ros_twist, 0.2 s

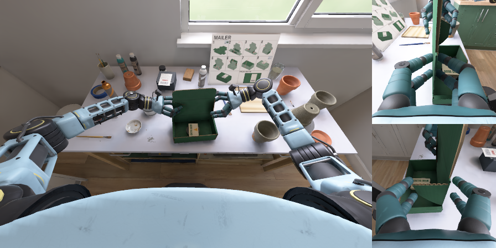R 503 -126 909, -6 86 -50, 100 7 1, 72, tips 19 -46 130, 19 42 131, -19 42 131, -19 -44 131. L 506 41 897, 8 -95 -31, -100 -8 0, 3, tips 19 12 129, 19 -7 127, -19 -7 128, -19 9 129. Base. Head 1 60. Camera 121 1 1394, 50 1 -86, 1 -100 0

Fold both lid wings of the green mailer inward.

right_twist: {linear: {x: 0.016, y: -0.079, z: -0.001}, angular: {x: 0.00, y: 0.00, z: 0.00}}
right_gripper: {position: 0.070}
right_thumb: {thumb_x: 0.000, thumb_y: 0.010, thumb_z: 0.003}
right_index: {index_x: 0.000, index_y: 0.000, index_z: 0.000}
right_middle: {middle_x: 0.000, middle_y: 0.000, middle_z: 0.000}
right_ring: {ring_x: 0.000, ring_y: 0.006, ring_z: 0.001}
left_twist: {linear: {x: 0.000, y: 0.000, z: 0.000}, angular: {x: 0.00, y: 0.00, z: 0.00}}
left_gripper: {position: 0.000}
left_thumb: {thumb_x: 0.000, thumb_y: -0.005, thumb_z: -0.005}
left_index: {index_x: 0.000, index_y: 0.006, index_z: -0.006}
left_middle: {middle_x: 0.000, middle_y: 0.001, middle_z: -0.005}
left_ring: {ring_x: 0.000, ring_y: -0.005, ring_z: -0.010}
cmd_vel: {linear: {x: 0.000, y: 0.000}, angular: {z: 0.00}}
head: {pan: 0.00, tilt: 0.00}
